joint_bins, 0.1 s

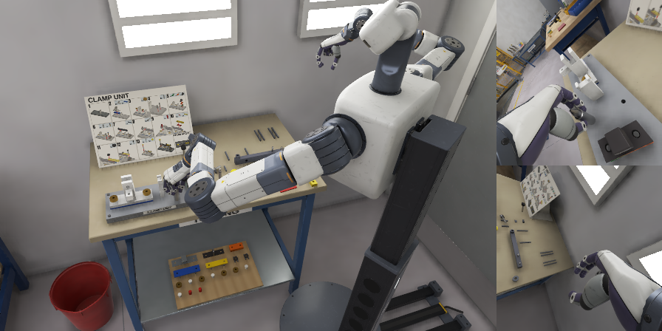R joints 74 93 -57 121 87 -70 20, 448 -402 386, 0 -1 -100, 99 17 0, 36, tips 15 21 124, 24 72 125, 6 72 125, -10 40 66, -22 39 59. L joints 50 39 -68 86 23 -93 104, 597 310 75, 1 3 -100, -50 -87 -3, 12, tips 15 -33 124, 25 -61 125, 6 -59 125, -10 -43 56, -22 -42 51. Torso joints 835. Base. Camera -261 879 1015, 51 -58 -63, -74 -67 2

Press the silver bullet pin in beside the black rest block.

128 128 128 128 128 128 128 95 128 128 128 128 128 128 128 128 128 128 128 128 128 128 128 128 128 128 127 128 129 128 0 128 127 127 128 129 127 128 128 128 128 128 128 128 128 128 128 128 128 128
